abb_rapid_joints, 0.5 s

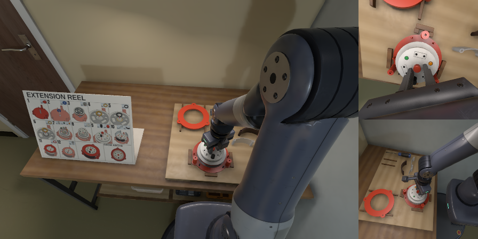R joints -8 25 116 0 38 -22, 371 43 884, 0 0 -100, 50 -87 0, 27. Torso joints 491. Base. Camera 16 159 1511, 62 5 -78, 7 -100 0
MoveAbsJ [-7.7,25.1,116.4,0.2,38.4,-22.4], vmax, fine, tool0;
g_MoveTo 26.8;
Set_torso [491.5];
Set_base [0.0,0.0,0.0];

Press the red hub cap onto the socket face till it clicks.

MoveAbsJ [-4.8,21.4,113.8,0.1,44.6,-32.1], vmax, fine, tool0;
Set_base [-0.1,0.0,0.0];
